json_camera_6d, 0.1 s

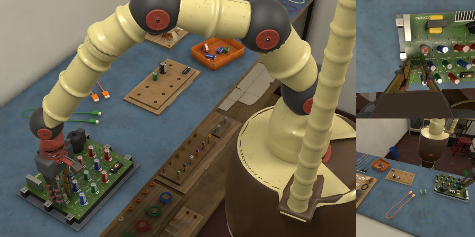R -318 210 1437, -1 72 69, 55 -58 61, 28. Camera 1961, 1 -73 -69
{"arm": {"position": [-0.318, 0.210, 1.437], "rotation": [-0.838, -0.382, 0.389, 0.545, -0.577, 0.608], "gripper": 0.028}}

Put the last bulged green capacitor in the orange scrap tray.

{"arm": {"position": [-0.319, 0.211, 1.438], "rotation": [-0.838, -0.384, 0.387, 0.545, -0.575, 0.610], "gripper": 0.028}}
